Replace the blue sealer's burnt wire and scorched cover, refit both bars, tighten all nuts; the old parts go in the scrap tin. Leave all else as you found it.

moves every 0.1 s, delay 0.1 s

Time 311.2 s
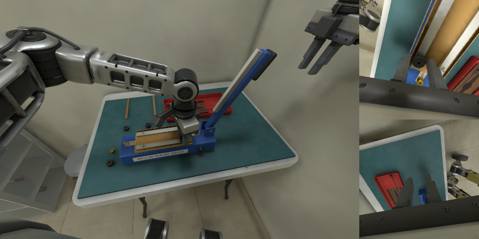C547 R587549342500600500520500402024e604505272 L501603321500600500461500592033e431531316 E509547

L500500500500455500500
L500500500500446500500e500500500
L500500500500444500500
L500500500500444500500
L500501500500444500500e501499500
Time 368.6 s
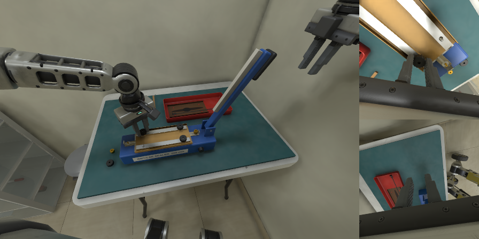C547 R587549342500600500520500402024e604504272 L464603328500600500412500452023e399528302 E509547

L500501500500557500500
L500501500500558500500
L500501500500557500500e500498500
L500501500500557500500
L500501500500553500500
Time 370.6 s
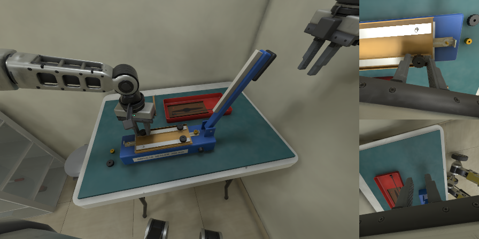C547 R587550342500600500520500402024e604504272 L464603328500600500400500490033e399528302 E509547

L500500500500443500500e500500500
L500500500500443500500
L500500500500444500500
L500500500500444500500e500499500
L500500501500444500500
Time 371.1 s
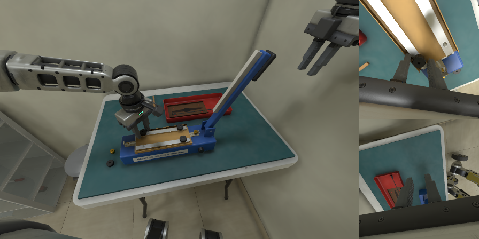C547 R587550342500600500519500402024e604504272 L464604328500600500460500408033e399529302 E509547

L500500500500444500500
L500500500499444500500e502500501
L500500500499444500500
L500500500500443500500
L500500500500443500500e500500500
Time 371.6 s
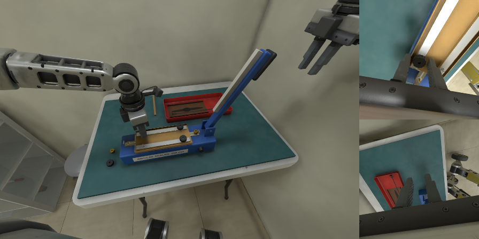C547 R587550342500600500519500402024e604504272 L464603328500600500560500420033e399529302 E509547

L500500500500444500500
L500500500500444500500
L500500500500444500500e500500500
L500500500500444500500
L500500500500444500500
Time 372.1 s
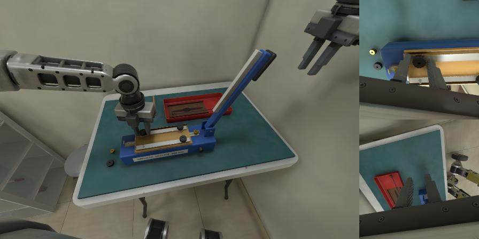C547 R587550342500600500520500402024e604504272 L464603328500600500599500513033e399529302 E509547

L500500500500444500500e500501500
L500500500500444500500
L500500500500443500500e500498500
L500500500500443500500
L500500500500448500500
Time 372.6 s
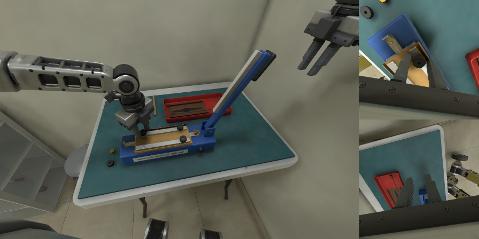C547 R587550342500600500520500402024e604504272 L464604328500600500537500593033e399529302 E509547

L500501500500468500500
L500500500500488500500
hold
hold
L500500500500501500467
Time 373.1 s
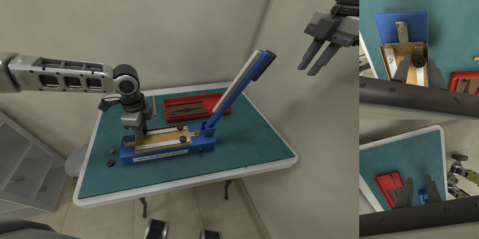C547 R587550342500600500520500402024e604504272 L464604328500600500509500600033e399530302 E509547

hold
hold
hold
L500500500500504500500
L500500500500524500500e500497500
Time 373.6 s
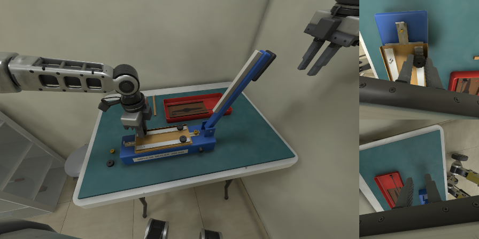C547 R587550342500600500520500402024e604504272 L464604328500600500512500599023e399530302 E509547

L500500500500546500500
L500500500500557500500
L500500500500559500500e500498500
L500500500500559500500
L500500500500559499500
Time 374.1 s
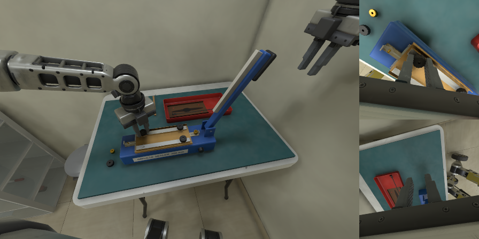C547 R587550342500600500519500402024e604504272 L464603328500600500590500544023e399529302 E509547

L500500500500559499500e501499500
L500500500500559500500
L500500500500559500500
L500500500500559500500e500498500
L500500500500559500500
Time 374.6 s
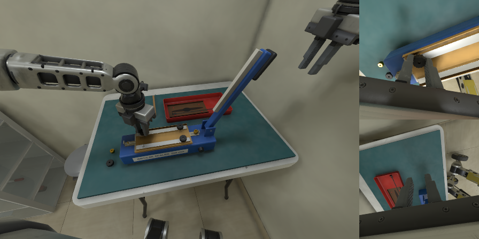C547 R587549342500600500520500402024e604504272 L464603328500600500586500449023e399529302 E509547

L500500500500559500500
L500500500500559500500e500498500
L500500500500559500500
L500500500500560500500
L500500500500560500500
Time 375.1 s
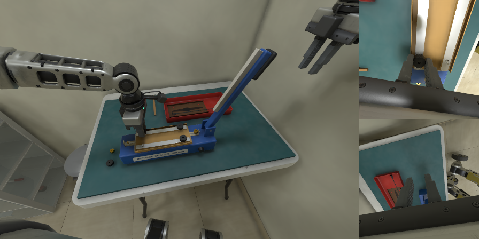C547 R587549342500600500520500402024e604504272 L464603328500600500481500402023e400528302 E509547

L500500500500559500500e500498500
L500500500500559500500
L500500500500559500500
L500500500500559500500e500499500
L500500500500559500500
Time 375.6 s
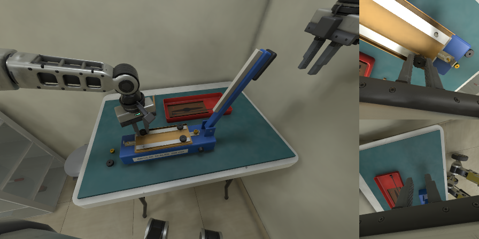C547 R587550342500600500520500402024e604504272 L464603328500600500404500472022e399528302 E509547

L500500500500556500500
L500500500500536500500
L500500500500515500500
hold
hold
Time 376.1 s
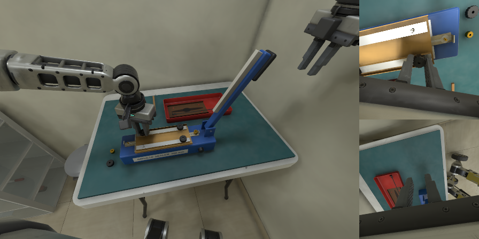C547 R587550342500600500520500402024e604504272 L464604328500600500403500524023e399529302 E509547

L500500500500515500500e501496500
L500500500500527500500
L500500500500521500500
hold
hold
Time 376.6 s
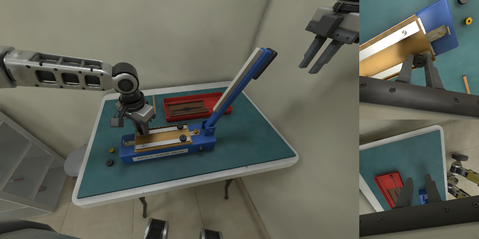C547 R587549342500600500519500402024e603504272 L464603328500600500412500548024e400527302 E509547

hold
L500500500500501500513
hold
hold
hold
L500496500
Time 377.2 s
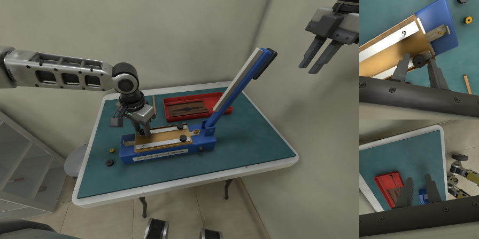C547 R587549342500600500520500402024e603504272 L464603328500600500413500549037e399527302 E509547

L500488500
L496483498500493500500
L490483494500480500500
L483487490500467500500
L478494487499456500500e481498483
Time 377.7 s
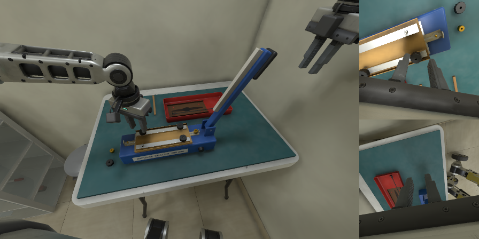C547 R587549342500600500520500402024e603504272 L460595325500600501403500523037e395525298 E509547

L475499486499450500500e479500480
L474501486500448500500e478502477
L475503485500448501500e479505477
L476505485500448501500e481506477
L477509486500448500500e482507476
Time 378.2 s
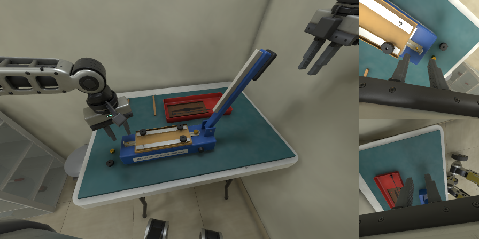C547 R587550342500600500520500402024e604504272 L446597317500600500426500433037e383527286 E509547

L478513486500448500500e483509476
L480519486499448500500e486510479
L482525487499448500500e489510482
L486528488500451500500e493509487
L490529489500456500500
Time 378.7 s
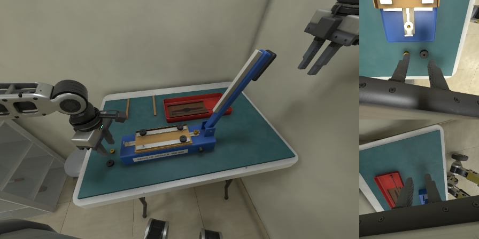C547 R587550342500600500520500402024e604504272 L436608310500600500513500401037e377532275 E509547

L493525491500465500500
L495519494500474500500
L497512497500484500500
L498506498500492500500
L499502499
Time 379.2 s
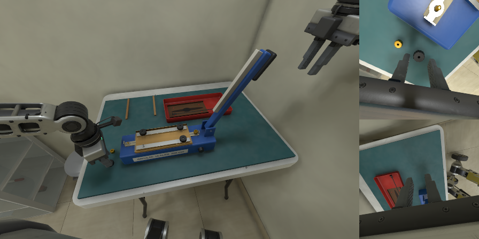C547 R587550342500600500520500402024e604504272 L434617307500600500553500415037e376535273 E509547

hold
hold
L500507500500500500496
L500514500
L500515500
L500511500
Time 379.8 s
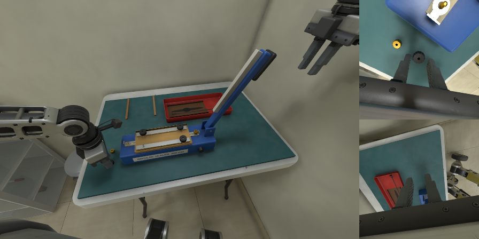C547 R587550342500600500520500402024e604504272 L434621307500600500553500415033e377536275 E509547

L500506500
hold
hold
L500500500
L500500500500500500467
hold
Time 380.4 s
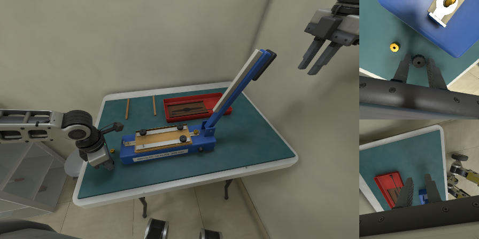C547 R587550342500600500520500402024e604504272 L434623307500600500553500415033e377537275 E509547

hold
hold
L500499500
L500494500
L500487500
L501473500500496500500
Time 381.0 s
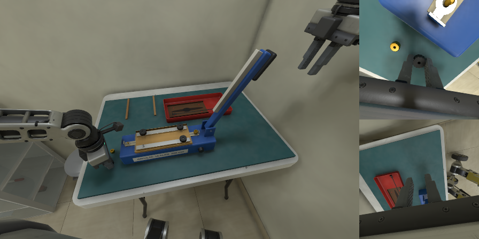C547 R587550342500600500520500402024e604504272 L434622307500600500553500415023e376536274 E509547

L504461501500488500500
L511459503499470500500
Re500501500 L518463504499453500500e506489513
L522469504499446501500e511487521
L524474505500444500500
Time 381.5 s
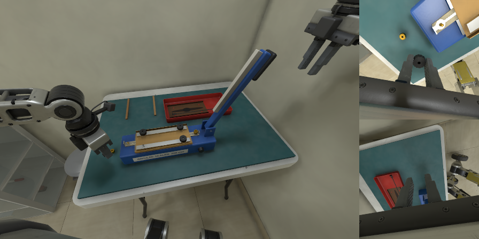C547 R587550342500600500520500402024e604504272 L439602308500600500589500454023e378531277 E509547

L527481506500443500500
L530487506500443500500
L532491507500443500500e522490530
L532492507500443499500e525491528
L530493506500447499500e523492524
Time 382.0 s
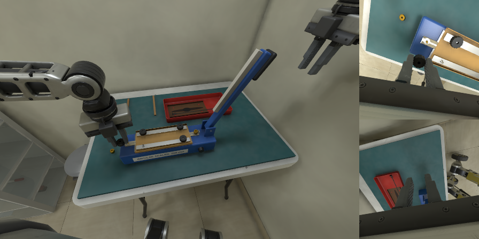C547 R587550342500600500520500402024e604504272 L455594312500600500584501555023e388526292 E509547

L527494505500454499500e521494520
L520496505501465500500e517495515
L514498503500475500500
L507499502500486500500
L503499501500495500500
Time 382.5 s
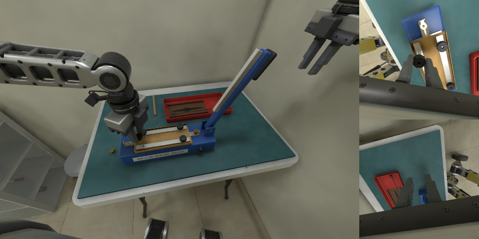C547 R587549342500600500519500402024e604504272 L466591314500600500530500595023e397524300 E509547

hold
L500500500500499500500
hold
hold
L499513499
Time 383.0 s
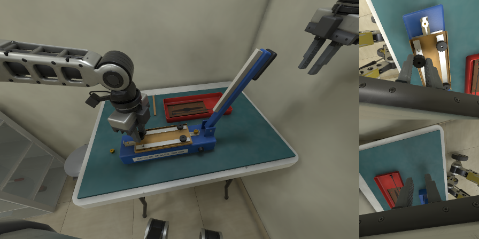C547 R587549342500600500520500402024e604504272 L467591314500600500528500596023e397524300 E509547

L499526499
L500529500
L500523500501504500500
L500513500501524500500
L501504500500545500500e500497501
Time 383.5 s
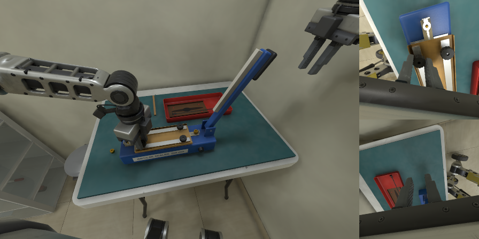C547 R587549342500600500520500402024e604504272 L467602314500600500534500594023e398529301 E509547

L500501500499554500500e502497501
L500501500499556500500
L500501500500557500500e500498500
L500501500500557500500
L500501500500557500500
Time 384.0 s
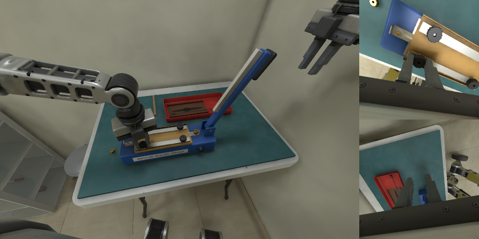C547 R587550342500600500520500402024e604504272 L467603314500600500598500521023e398528301 E509547

L500501500500557500500e503497501
L500501500500557500500
L500501500500556500500
L500501500500556500500
L500501500500557500500e502497501
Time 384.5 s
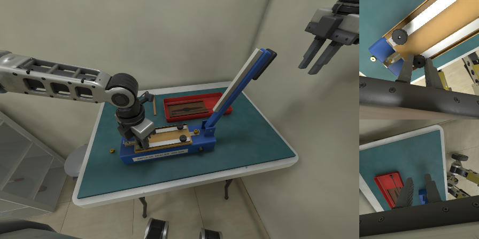C547 R587549342500600500520500402024e604504272 L467602314500600500566500425023e398527301 E509547

L500501500500557500500
L500501500500557500500
L500501500500556500500e503498501
L500501500500556500500
L500501500500556500500
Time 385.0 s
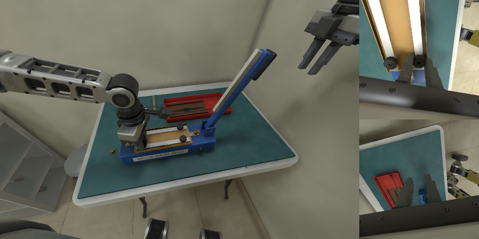C547 R587549342500600500519500402024e604504272 L467602314500600500467500406023e399526302 E509547

L500501500500556500500e502498501
L500501500500557500500
L500501500500557500500
L500501500500556500500e500498500
L500501500500556500500
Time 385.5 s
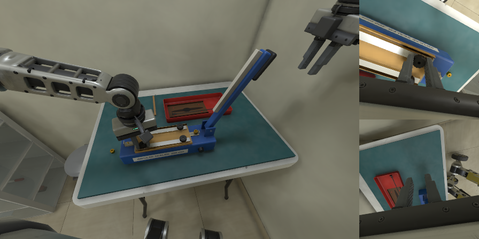C547 R587550342500600500520500402024e604504272 L467603314500600500401500483023e399525302 E509547

L500501500500556500500
L500501500500556500500e499498500
L500501500500557500500
L500501500500553500500
L500501500500533500500
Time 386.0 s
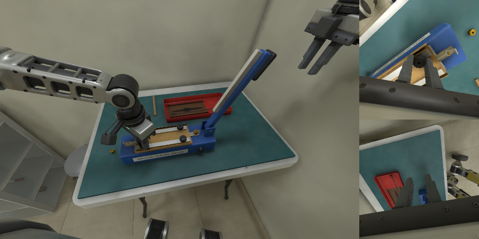C547 R587550342500600500520500402024e604504272 L467603314500600500436500577023e399525302 E509547

hold
L500501500500502500500
hold
hold
L500500500500500500500
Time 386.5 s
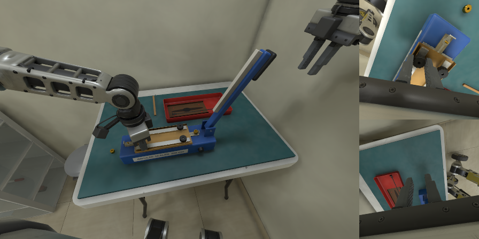C547 R587550342500600500520500402024e604504272 L467603314500600500453500588023e399525302 E509547

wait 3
L500500500500500500510
hold
L500500500500498500500
L500500500500480500500
L500500500500457500500
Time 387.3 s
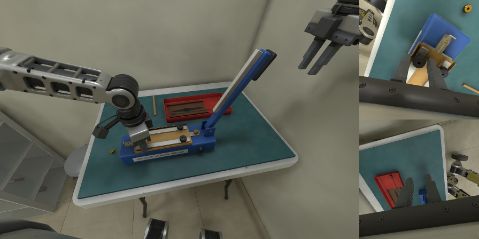C547 R587550342500600500520500402024e604504272 L467603314500600500449500586033e399525302 E509547

L500500500500445500500e500501500
L500500500500443500500
L500500500500443500500
L500500500500443500500e500501500
L500500500501443500500
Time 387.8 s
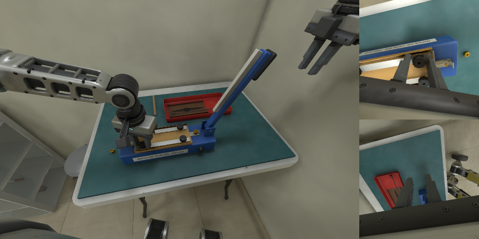C547 R587550342500600500520500402024e604504272 L467603314500600500401500512033e399526302 E509547

L500500500500443500500
L500500500500443500500e499501500
L500500500500443500500
L500500500500443500500
L500500500500443500500e500500500
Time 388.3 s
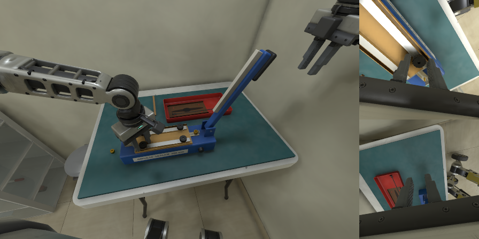C547 R587550342500600500520500402024e604504272 L467603314500600500450500413033e398528302 E509547

L500500500500443500500
L500500500500443500500
L500500500500443500500e500501500
L500500500500443500500
L500500500500443500500
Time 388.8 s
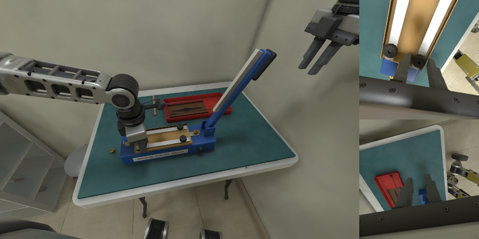C547 R587549342500600500520500402024e604504272 L467603314500600500553500415033e399528302 E509547

L500500500500443500500e500501500
L500500500500443500500
L500500500500443499500
L500501500500443499500e499502499
L500500500500445500500
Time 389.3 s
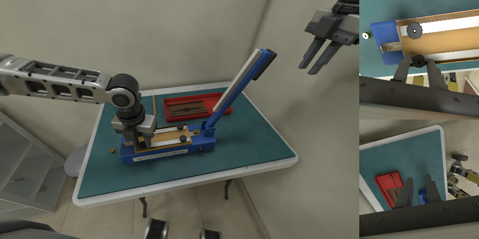C547 R587549342500600500520500402024e604504272 L467603314500600500600500506033e398529301 E509547

L500500500500463500500
L500500500500485500500
hold
hold
L500500500500500500467
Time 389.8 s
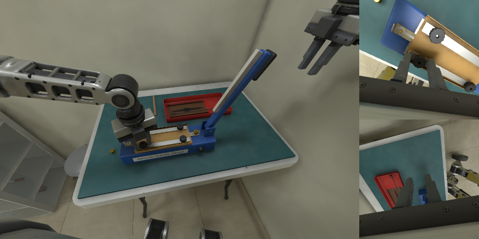C547 R587550342500600500520500402024e604504272 L467603314500600500588500548033e398530301 E509547

hold
hold
hold
L500500500500502500500
L500500500500520500500
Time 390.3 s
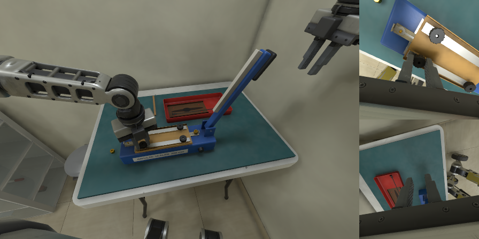C547 R587550342500600500520500402024e604504272 L467603314500600500588500547023e398530301 E509547

L500500500500542500500e500497500
L500500500500554500500
L500500500500556500500
L500500500500557500500e502497501
L500500500500557500500
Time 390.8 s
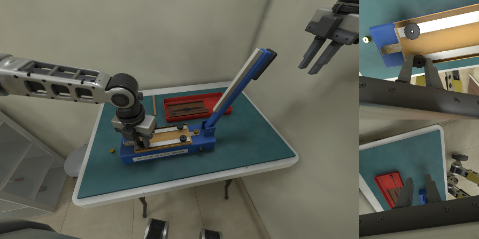C547 R587549342500600500520500402024e604504272 L467603314500600500590500457023e398528301 E509547

L500500500500557500500
L500500500500557500500e503497501
L500500500500557500500
L500500500500557500500
L500500500500557500500
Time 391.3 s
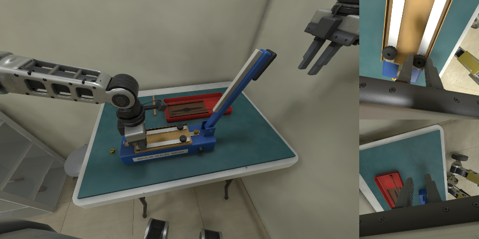C547 R587550342500600500519500402024e604504272 L467603314500600500505500400023e398527301 E509547

L500500500500557500500e503497501
L500500500500557500500
L500500500500557500500
L500500500500557500500e502497501
L500500500500557500500
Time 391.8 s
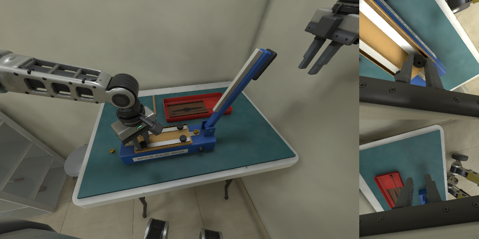C547 R587550342500600500520500402024e604504272 L467603314500600500415500447023e399526302 E509547

L500500500500557500500
L500500500500557500500
L500500500500557500500e501497500
L500500500500557500500
L500500500500557500500
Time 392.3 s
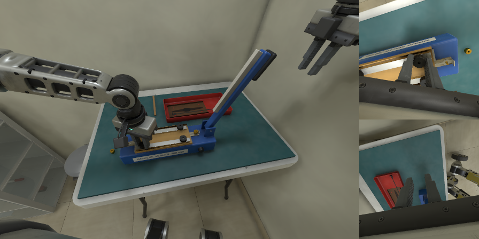C547 R587550342500600500519500402024e604504272 L467603314500600500413500549023e399525302 E509547

L500500500500556500500e500497500
L500500500500538500500
L500500500500515500500
L500500500500503500500
hold
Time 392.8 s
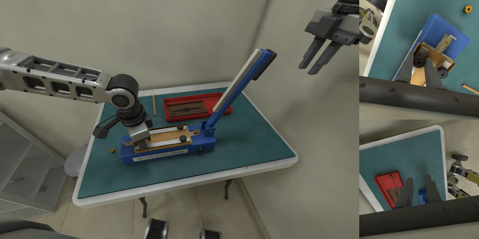C547 R587549342500600500520500402024e604504272 L467603314500600500452500588023e399525302 E509547

L500500500500500500510
hold
hold
hold
L500500500500498500500
L500500500500481500500
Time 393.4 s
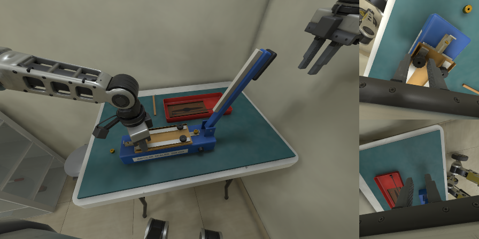C547 R587549342500600500520500402024e604504272 L467603314500600500452500588033e399525302 E509547

L500500500500458500500
L500500500500446500500e499500500
L500500500500444500500
L500500500500443500500
L500501500500443500500e500501500
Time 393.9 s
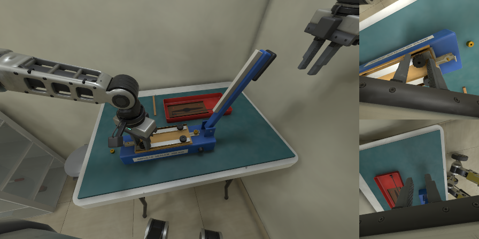C547 R587550342500600500520500402024e604505272 L467603314500600500403500523033e399526302 E509547

L500500500500443500500
L500499500500443500500
L500500500500443500500
L500501500500443501500e500499501
L500500500500443500500
